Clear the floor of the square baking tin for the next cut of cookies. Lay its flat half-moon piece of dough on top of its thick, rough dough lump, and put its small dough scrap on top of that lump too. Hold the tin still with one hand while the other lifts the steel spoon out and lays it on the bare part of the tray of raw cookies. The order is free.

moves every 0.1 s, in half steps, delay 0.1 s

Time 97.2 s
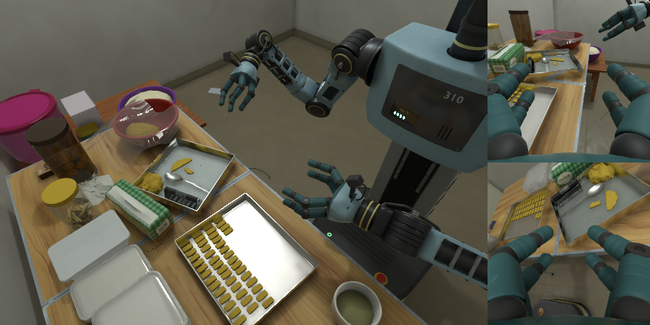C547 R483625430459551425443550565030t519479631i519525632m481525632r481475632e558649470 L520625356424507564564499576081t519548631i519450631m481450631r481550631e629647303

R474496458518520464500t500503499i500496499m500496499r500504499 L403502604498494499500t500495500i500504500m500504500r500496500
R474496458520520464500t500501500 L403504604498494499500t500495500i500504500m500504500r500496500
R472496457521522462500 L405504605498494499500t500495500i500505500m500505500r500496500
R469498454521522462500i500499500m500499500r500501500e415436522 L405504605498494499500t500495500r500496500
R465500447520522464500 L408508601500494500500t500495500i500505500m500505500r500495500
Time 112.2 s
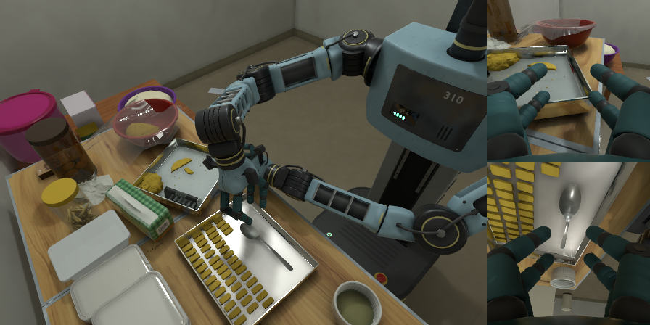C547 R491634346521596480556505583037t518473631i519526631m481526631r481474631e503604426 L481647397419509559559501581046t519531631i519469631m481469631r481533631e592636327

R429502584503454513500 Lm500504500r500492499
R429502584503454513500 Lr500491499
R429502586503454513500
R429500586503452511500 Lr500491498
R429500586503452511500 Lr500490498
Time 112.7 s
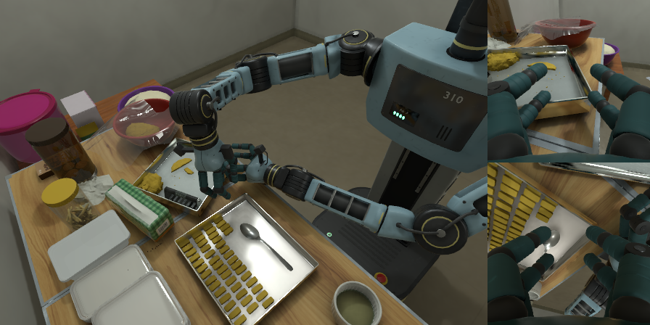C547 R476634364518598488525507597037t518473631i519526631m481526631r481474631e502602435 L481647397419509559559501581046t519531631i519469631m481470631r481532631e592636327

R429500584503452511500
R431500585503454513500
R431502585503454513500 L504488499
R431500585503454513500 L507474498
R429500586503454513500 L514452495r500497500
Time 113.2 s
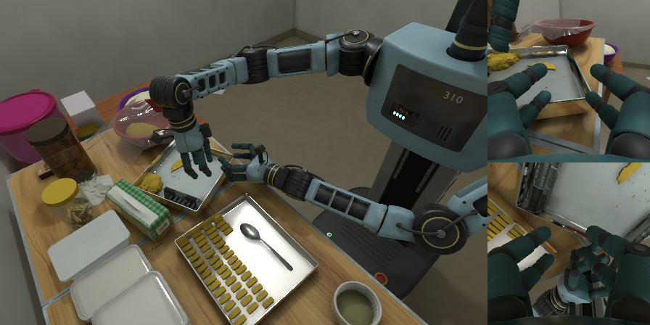C547 R461635382513599494491507599037t518473631i519526631m481526631r481474631e502599442 L481646397419509559559500581046t519531631i519469631m481472631r481525630e593637328

R431500587503454513500 L522438487m500499500r500504501
R434502583503452513500 L537434473m500498500r500506501
R437506578503454513500 L553440459m500497500r500505501
R446510568503454513500 L570448449
R455516558501458511500 L582456442r500502500
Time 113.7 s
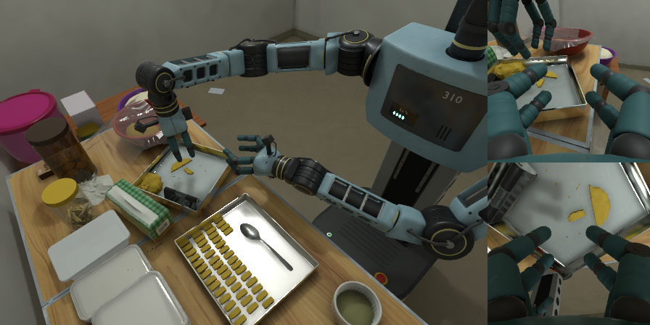C547 R446636399506600499458504591037t518473631i519526631m481526631r481474631e502597446 L489634391419509558559500581046t519531631i519469631m481470631r481529631e601645327

R464528548501464511500 L586462443
R469542539502474509500 L581468446e565526460
R478550529500480506500 L566474456e553518467
R487548517501486504500 L550480468e538510475
R495534509 L532488482e522504481
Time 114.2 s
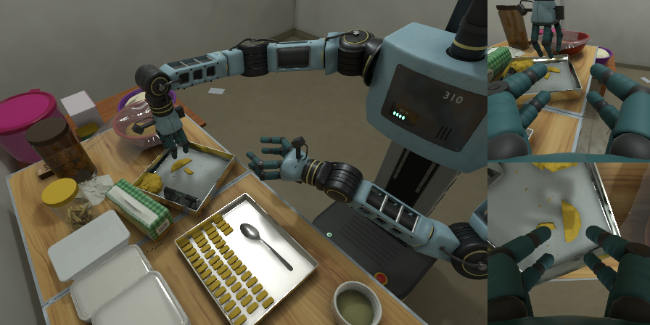C547 R440644407501600500441501581037t518473631i519526631m481526631r481474631e503599449 L504628380419509558558500581046t519531631i519469631m481470631r481530631e614650320

hold
hold
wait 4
R504498499
L501500498
R504496499
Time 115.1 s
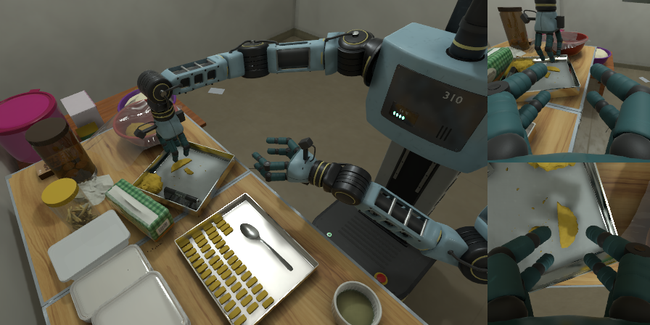C547 R440647407500600500440500580037t518473631i519526631m481526631r481474631e503599450 L505628380419509558559500581046t519531631i519469631m481470631r481530631e615650318

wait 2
R502498499
hold
R502500499
R502514499
R501532496
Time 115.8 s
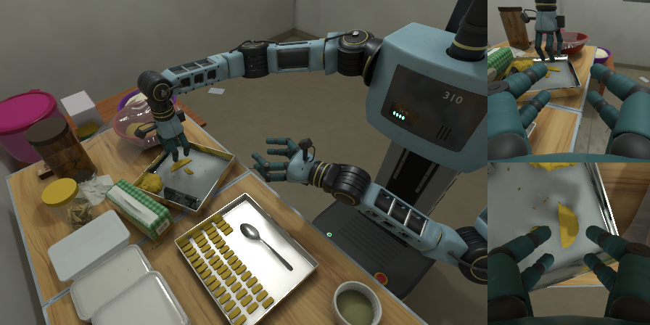C547 R440647407500600500440500580037t518473631i519526631m481526631r481474631e503600449 L505628379419509558559500581046t519531631i519469631m481470631r481530631e615650318

R501548496
R499552496
R501546496
R501536498
hold
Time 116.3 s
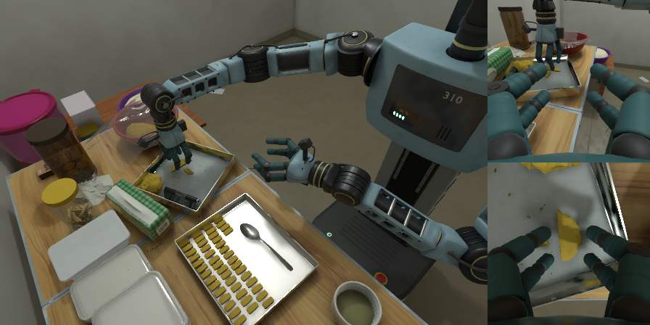C547 R439656406500600500440500580037t518473631i519526631m481526631r481474631e503603448 L505628379419509558559500581046t519531631i519469631m481470631r481530631e615650318

R502510501
hold
hold
hold
R504500501500498500500
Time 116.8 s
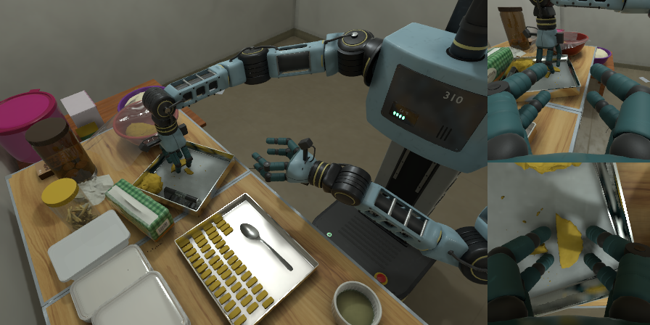C547 R439658406500600500440500580037t518473631i519526631m481526631r481474631e503603448 L505628379419509558559500581046t519531631i519469631m481470631r481530631e615650318

hold
R502498501t500505500i500496500m500495500r500505500
hold
R502496499i500496500m500495500r500505500
Rt500505500i500496500m500495500r500505500
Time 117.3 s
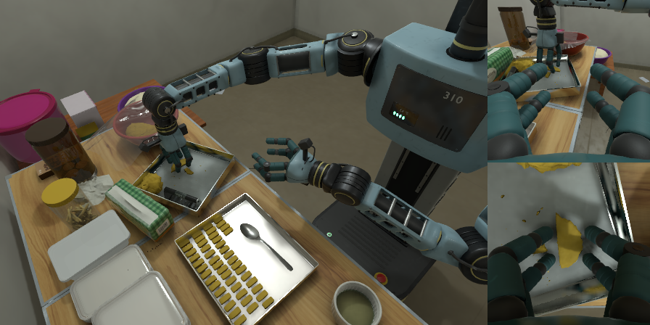C547 R439658406500600500439500579030t518477631i519523631m481523631r481477631e503603448 L505628379419509558559500581046t519531631i519469631m481470631r481530631e615650318

Ri500496500m500495500r500505500
Rt500504500i500496500m500495500r500505500
Rt500504500i500496500m500495500r500505500
Rt500504500i500496500m500495500r500505500
Rt500504500i500496500m500495500r500505500
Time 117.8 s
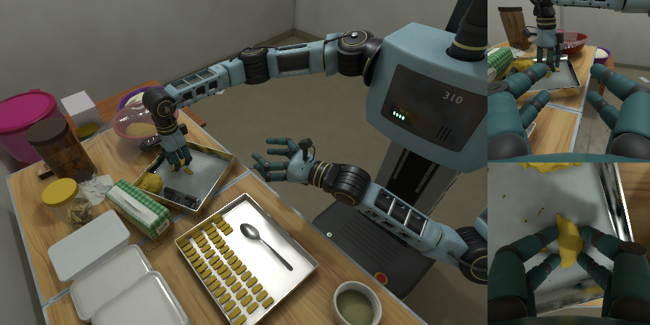C547 R439658406500600500439500580018t518483631i519518631m481516631r481484631e503603448 L505628379419509558559500581046t519531631i519469631m481470631r481530631e615650318

Rt500505500i500496500m500495500r500505500
Rt500505500i500496500m500495500r500505500
Rt500505500i500496500m500495500r500505500
Rt500505500i500501500m500494500r500505500
Rt500505500m500494500r500506500
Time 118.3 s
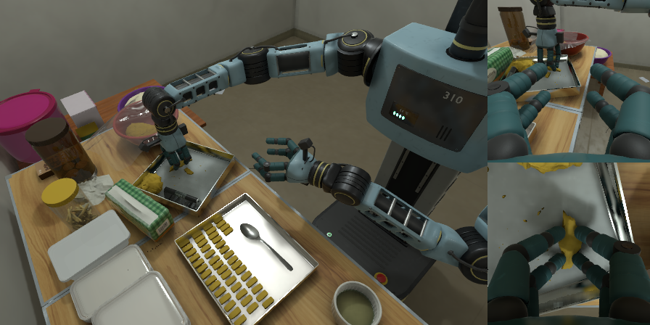C547 R439658406500600500439500580007t518490631i519513631m481510631r481490631e503603448 L505628379419509558559500581046t519531631i519469631m481470631r481530631e615650318

Rt500505500m500494499r500506499
Rt500505500m500493499r500506499
Rt500505500m500493499r500507499
Rt500505500
R502496501t500503499i500496499m500493497r500507497
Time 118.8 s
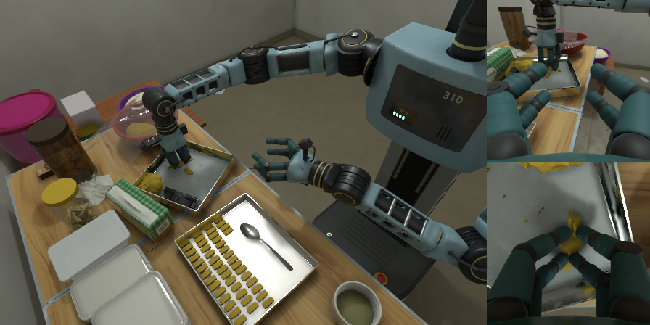C547 R439658406500600500439500580002t518497631i519516631m481507633r481492633e503603448 L505628379419509558559500581046t519531631i519469631m481470631r481530631e615650318

R502490501t500504498i500493499m500490496r500510496
R502478501i500493498
R502464501
R504450501
R504440501
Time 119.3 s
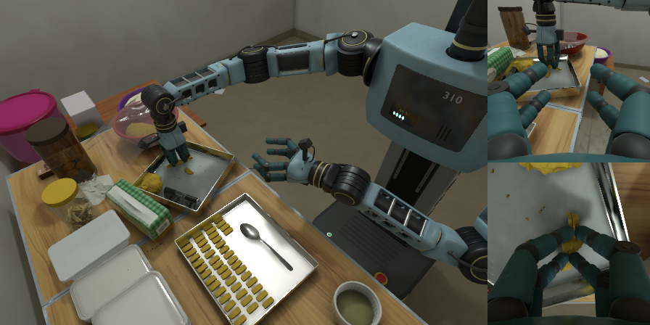C547 R439654406500600500439500580000t518498631i519514631m481507633r481492633e503602449 L505628379419509558559500581046t519531631i519469631m481470631r481530631e615650318

R502440501
R502448499
R502462499
hold
hold
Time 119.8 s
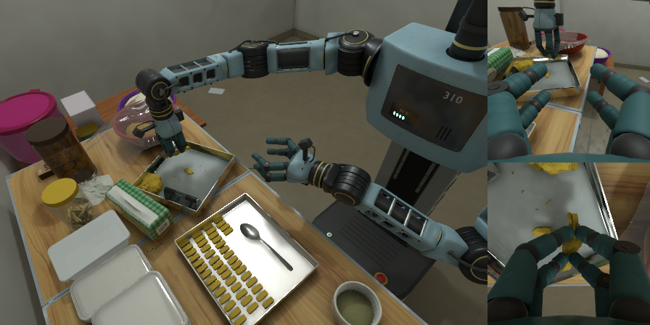C547 R439644406500600500439500580000t518498631i519514631m481507633r481492633e503598448 L505628379419509558559500581046t519531631i519469631m481470631r481530631e615650318

hold
hold
R496498493499504504500
R488500482496510505500
R476502466495518511500
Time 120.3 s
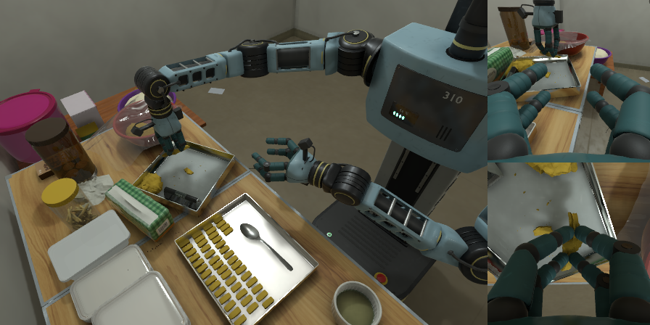C547 R438643405499600499441500581000t518498631i519514631m481507633r481492633e502598447 L505628379419509558559500581046t519531631i519469631m481470631r481530631e615650318

R466504451492524514500
R456504440491528518500
R452504435490532520500
R452506435490532522500
R456508440490532522500
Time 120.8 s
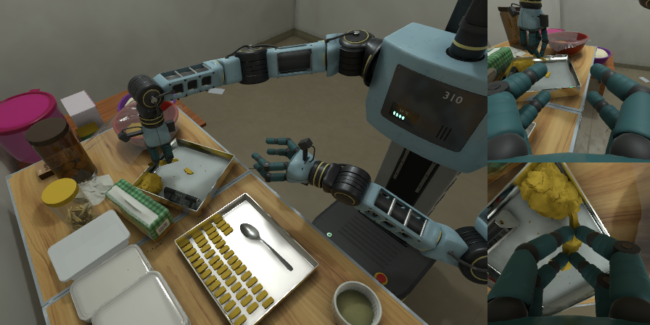C547 R429645394488599495458500591000t518498631i519514631m481507633r481492633e501598436 L505628379419509558559500581046t519531631i519469631m481470631r481530631e615650318

R465512453493524519500
R476518466494516513500
R487524480
R494526490499504504500
R499518496
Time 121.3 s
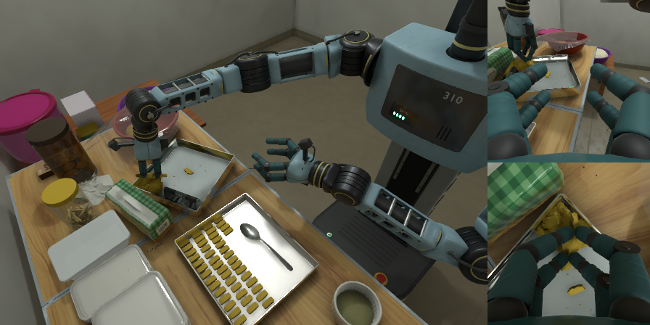C547 R423649387479598493469500595000t518498631i519514631m481507633r481492633e501599429 L505628379419509558559500581046t519531631i519469631m481470631r481530631e615650318

hold
hold
R502498501499500502500
R502498501
hold
hold
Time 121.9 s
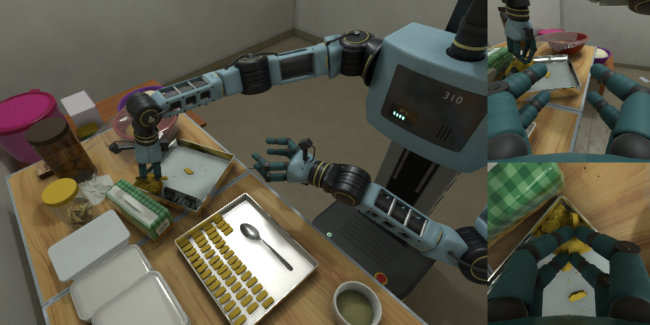C547 R423650387479597493469500595000t518498631i519514631m481507633r481492633e502599428 L505628379419509558559500581046t519531631i519469631m481470631r481530631e615650318

Rt500502499m500492496r500508496
Rt500496499i500497499m500498497r500502497
Rt500489500i500501500m500505498r500495498
Rt500488500m500508498r500493498
Rr500492500
Rm500505500r500495500
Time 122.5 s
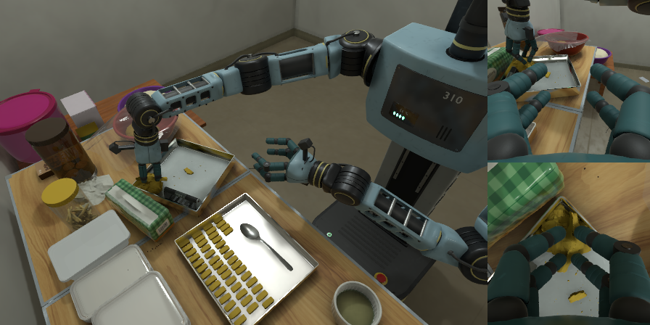C547 R423651387479597493469500595011t518487631i519514631m481513631r481487631e502599428 L505628379419509558559500581046t519531631i519469631m481470631r481530631e615650318

Rt500498500r500498500
hold
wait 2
R504466499t500495500i500505500m500505500r500495500
R506434502500502500500
R513414506500508500500
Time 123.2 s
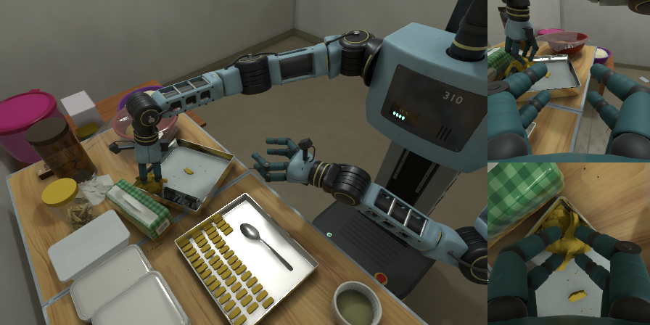C547 R423648387479597493469500595018t518482631i519517631m481517631r481483631e501598429 L505628379419509558559500581046t519531631i519469631m481470631r481530631e615650318

R522416512501516502500
R527440516501528504500i500501500
R531466517501538504500
R534486520501546504500
R536498520501548504500
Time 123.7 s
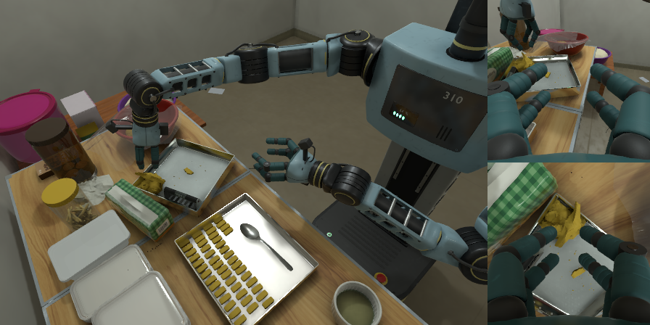C547 R427635389475597497486499599024t518480631i519520631m481520631r481480631e501595437 L505628379419509558559500581046t519531631i519469631m481470631r481530631e615650318

R538502521501550504500
R540504521503550505500
R539504523503550505500
R537504523503548505500
R534506520501548504500
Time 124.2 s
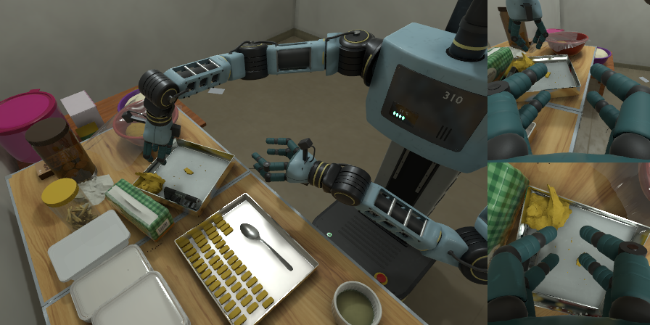C547 R434636394472596508521498598024t518480631i519520631m481520631r481480631e502597445 L505628379419509559559500581046t519531631i519469631m481470631r481530631e615650318

R533508517501548504500
R531510517501550504500
R529510516501548504500
R529516516503544505500
R529524516503538505500
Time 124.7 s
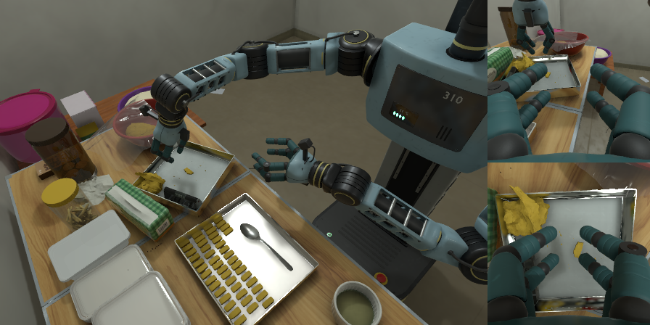C547 R440638398473595517553500585024t518480631i519520631m481520631r481480631e502599447 L505628379419509558559500581046t519531631i519469631m481470631r481530631e615650318

R525538513501530502500
R522546512499520502500
R514538508500512500500
hold
hold
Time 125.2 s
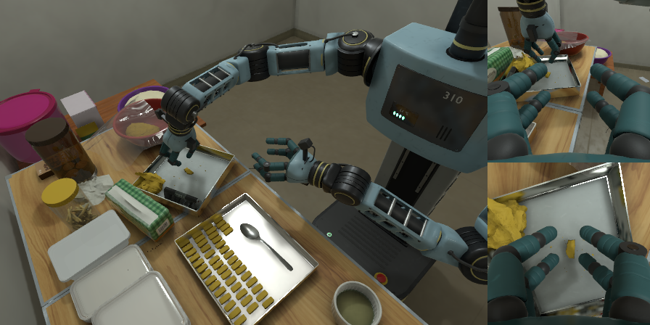C547 R444646401475594523567500574024t518480631i519520631m481520631r481480631e503602449 L505628379419509558559500581046t519531631i519469631m481470631r481530631e615650318

hold
hold
R502514501
R501530502500502500500
R501544502500504500500
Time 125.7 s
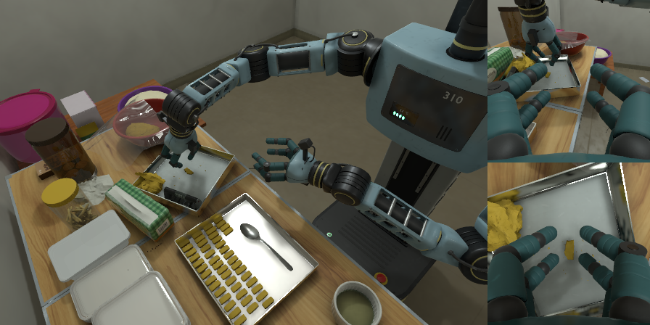C547 R444648401475594523568500574024t518480631i519520631m481520631r481480631e503603449 L505628379419509558559500581046t519531631i519469631m481470631r481530631e615650318

R501548502
R501540502
R502530501
R502518501
hold
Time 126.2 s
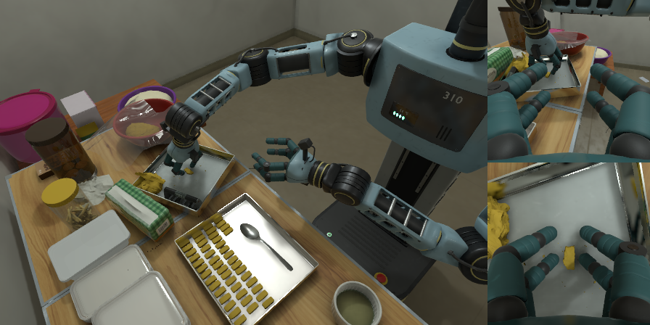C547 R444656401476594524569500573024t518480631i519520631m481520631r481480631e504605449 L505628379419509558559500581046t519531631i519469631m481470631r481530631e615650318

hold
hold
R502498501t500505500i500496500m500496500r500504500
hold
R502496501t500505500i500496500m500496500
Rt500505500i500496500m500496500r500504500
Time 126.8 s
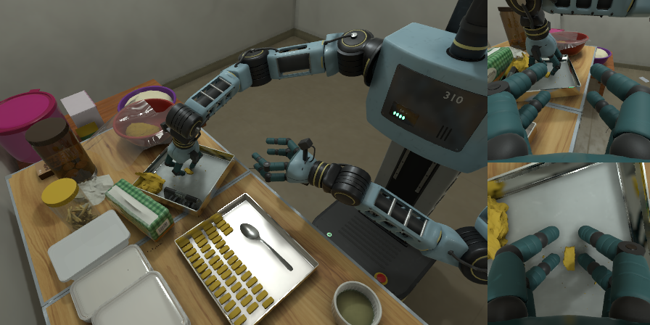C547 R444656401476594523569500573017t518484631i519517631m481517631r481483631e504605449 L505628379419509558559500581046t519531631i519469631m481470631r481530631e615650318

Rt500505500i500496500m500496500r500504500
Rt500505500i500496500m500496500r500504500
Rt500505500i500496500m500496500r500504500
Rt500505500i500496500m500496500r500504500
Rt500505500i500496500m500496500r500504500
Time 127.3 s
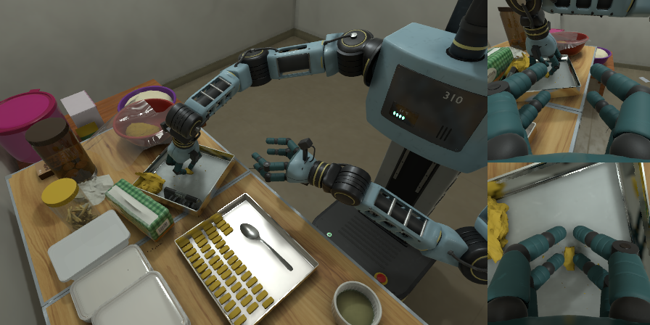C547 R444656401476594523569500573004t518491631i519511631m481512631r481488631e504605449 L505628379419509558559500581046t519531631i519469631m481470631r481530631e615650318

Rt500505500i500496500m500496500r500504500
Rt500505500i500496500m500496500r500504500
Rt500505500i500495500m500495500r500504500
Ri500494499m500498500r500499500
Ri500493499m500501500r500499500
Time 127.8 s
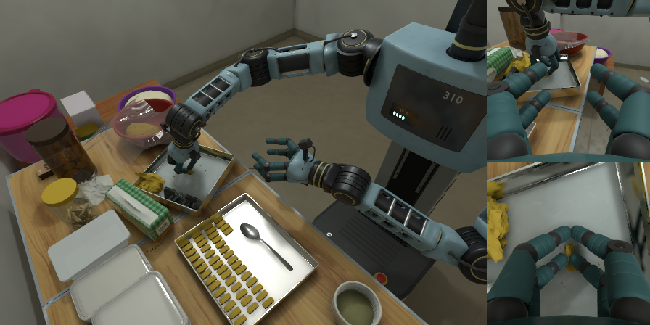C547 R444656401476594523569500573000t518496632i519509632m481507631r481492631e504605449 L505628379419509558559500581046t519531631i519469631m481470631r481530631e615650318

Ri500492499
Ri500491499
R504490499t500505498i500495497m500497499r500502499
R504482499
R502468499
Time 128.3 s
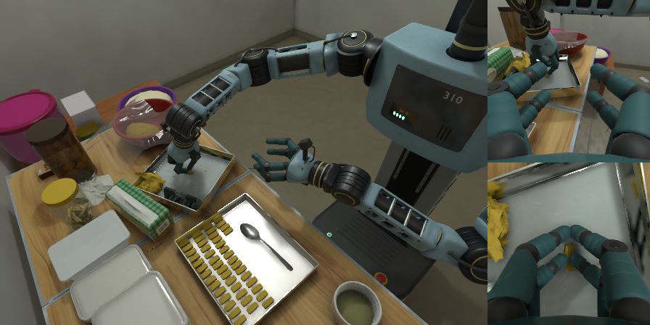C547 R444655401475594523569500573000t518496633i519509633m481507631r481492631e504605449 L505628379419509558559500581046t519531631i519469631m481470631r481530631e615650318

R499456498r500502500
R488448491i500494498
R478448482
R475456479t500499498i500495498m500499500r500501500
R477466479i500495498r500500499
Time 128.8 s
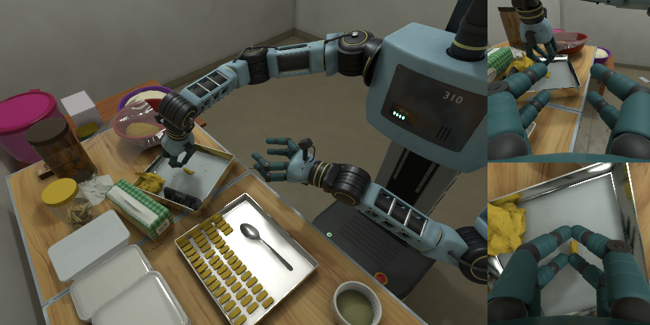C547 R441646399476594523569500573000t518496632i519509633m481506631r481492631e502602445 L505628379419509558559500581046t519531631i519469631m481470631r481530631e615650318

R487478488
Rt500502499i500495498m500498499r500501499
hold
Rr500502500
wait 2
R507500504t500501499i500497499m500500499r500501500
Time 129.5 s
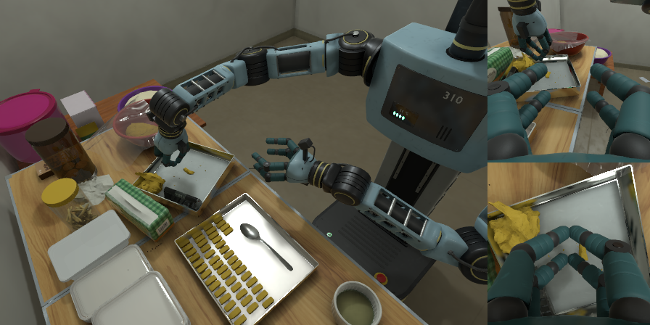C547 R439643397476594523569500573000t518494632i519507632m481506631r481492631e502601442 L505628379419509558559500581046t519531631i519469631m481470631r481530631e615650318

R512504508t500495500i500503499m500506500r500495500
R518504511t500488500i500510500m500512501r500490500
R520506512t500487500i500512500m500513501r500489500
R520504512i500510500
R518504511
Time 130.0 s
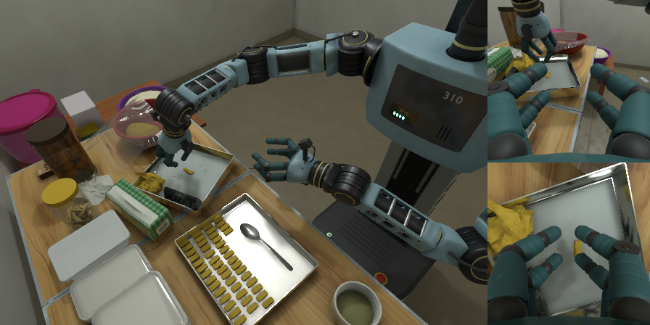C547 R442645399475594523569500573020t518482631i519518632m481518631r481482631e503601446 L505628379419509558559500581046t519531631i519469631m481470631r481530631e615650318

R518504511r500498500
R518504509
hold
hold
R504498501
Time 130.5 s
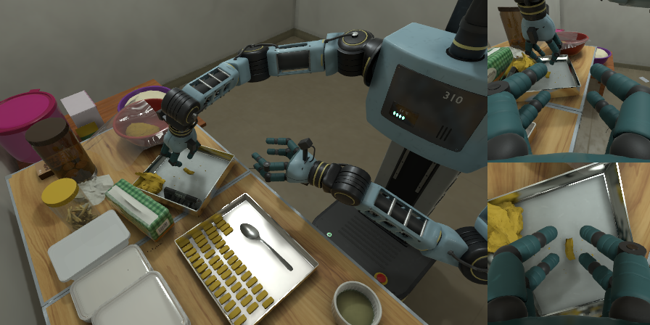C547 R444646401475594523569500573024t518480631i519520631m481520632r481480631e503602449 L505628379419509558559500581046t519531631i519469631m481470631r481530631e615650318

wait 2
R502514501
R502532499
R504546499
R504550499500498500500
R504542501
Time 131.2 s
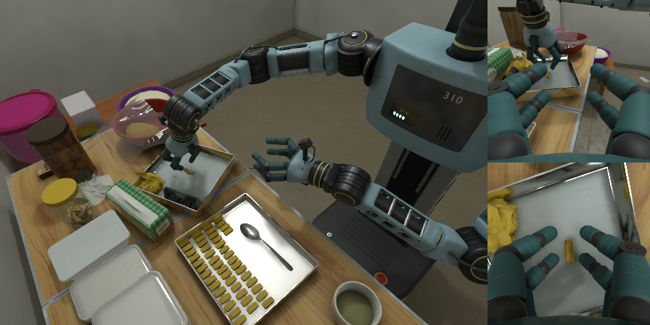C547 R444652401476594523569500573024t518480631i519520631m481520632r481480631e504604449 L505628379419509558559500581046t519531631i519469631m481470631r481530631e615650318

R504532501
R502518501
hold
hold
hold
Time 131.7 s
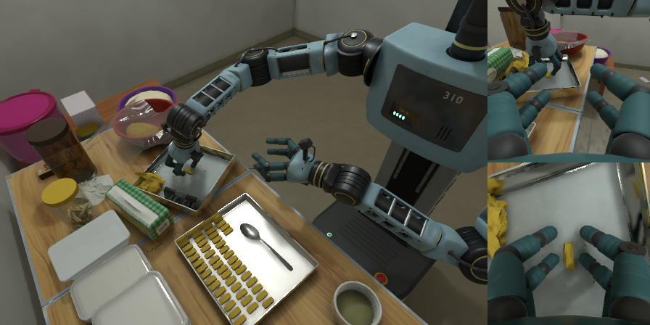C547 R445656401475594523568500573024t518480631i519520631m481520631r481480631e504605449 L505628379419509558559500581046t519531631i519469631m481470631r481530631e615650318

Rt500506500i500494500m500494500r500505500
R502500499
Rt500506500i500494500r500505500
Rt500506500i500494500m500494500r500505500
Rt500506500i500494500m500494500r500505500
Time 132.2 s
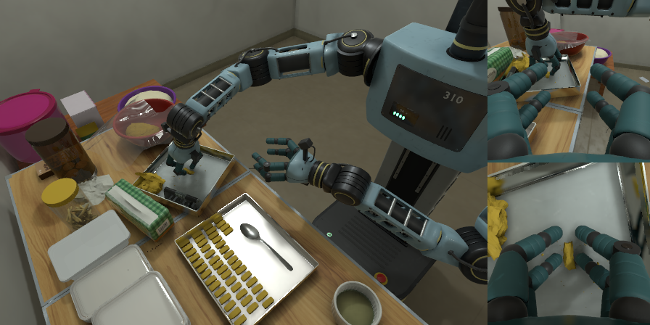C547 R445656401476594523568500573010t518487631i519513631m481515631r481485631e504605449 L505628379419509558559500581046t519531631i519469631m481470631r481530631e615650318

R502498501t500506500i500494500m500494500r500505500
Rt500506500i500494500m500494500r500505500
Rt500506500i500494500m500494500r500505500
Rt500506500i500494500m500494500r500505500
Rt500506499i500493499m500494500r500505500
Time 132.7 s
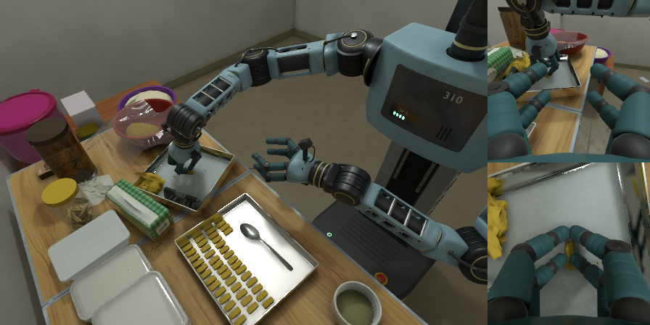C547 R445656401476594523568500573000t518495632i519508633m481507632r481492631e504605449 L505628379419509558559500581046t519531631i519469631m481470631r481530631e615650318

Ri500492499m500494500r500506500
Rm500493499r500507499
Ri500494497m500495498
Rt500508497i500489495m500490496r500509496
hold
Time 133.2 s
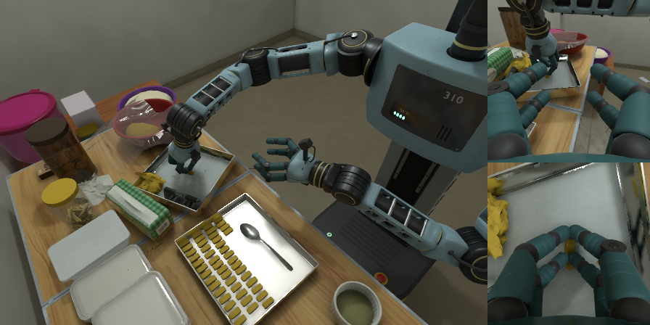C547 R445656401476594523568500573000t518495633i519507633m481507633r481492633e504605449 L505628379419509558559500581046t519531631i519469631m481470631r481530631e615650318

hold
R502496501
R502488501
R502474501
R501460498
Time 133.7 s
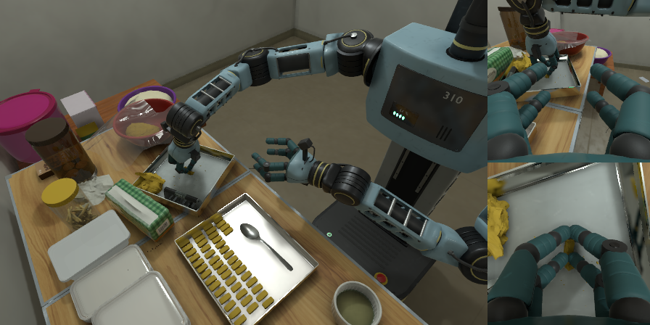C547 R444655401476594523568500573000t518496633i519507633m481506633r481492633e504605450 L505628379419509558559500581046t519531631i519469631m481470631r481530631e615650318

R490448491
R480444482
R473450478
R475462479
R483476487
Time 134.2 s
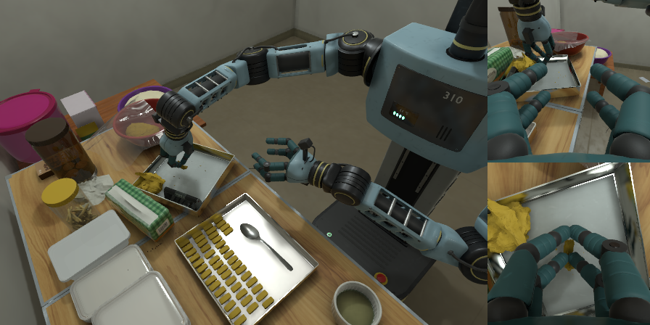C547 R440645398476594523568500573000t518496633i519507633m481506633r481492633e502601444 L505628379419509558559500581046t519531631i519469631m481470631r481530631e615650318

hold
hold
hold
hold
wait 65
R497498495501494502500
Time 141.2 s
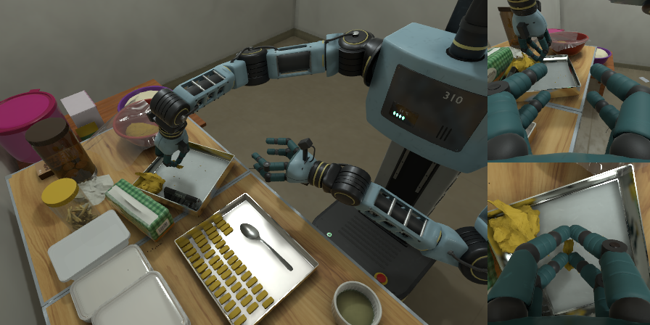C547 R439644397475594523568500573000t518496633i519507633m481506633r481492633e502601442 L505628379419509558559500581046t519531631i519469631m481470631r481530631e615650318

R489498489501488504500
R478498482500478508500
R468498475499468510500
R461498469499460512500
R456498465498456514500
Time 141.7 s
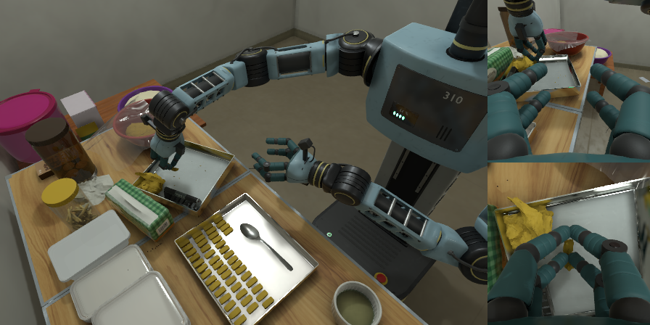C547 R434644393468593519555502583000t518496633i519507633m481506633r481492633e502601440 L505628379419509558559500581046t519531631i519469631m481470631r481530631e615650318

R454498465498456514500
R454498465498456516500
R456500465498456516500
R461502469500458515500
R468508475499464512500
